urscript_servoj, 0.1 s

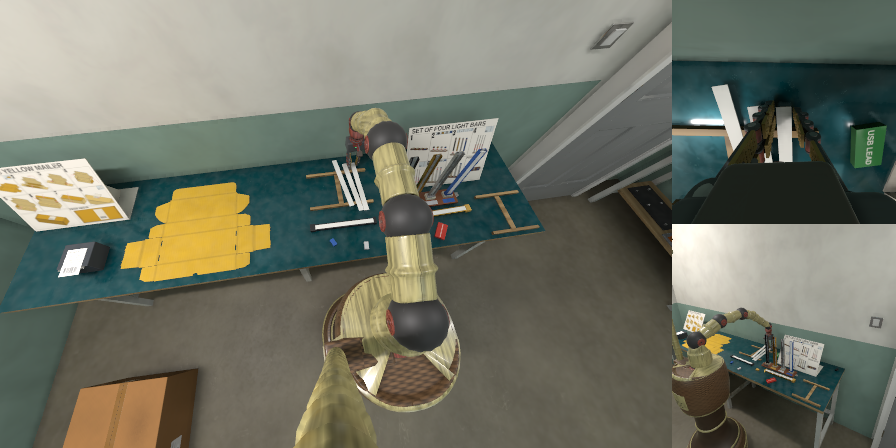R joints 3 67 11 50 1 49 -7, 836 -33 769, 5 1 -100, 6 -100 0, 29. Torso joints 250. Base. Head -9 64. Camera 44 182 1720, 42 -7 -90, -15 -99 0
servoj([0.0460, 1.1751, 0.1853, 0.8728, 0.0143, 0.8486, -0.1180])
rq_move(198)
set_torso([0.250])
set_base([0.000, 0.000, 0.0000])
set_head([-0.1509, 1.1206])

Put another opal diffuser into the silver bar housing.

rq_move(227)
set_base([0.000, 0.000, 0.0002])
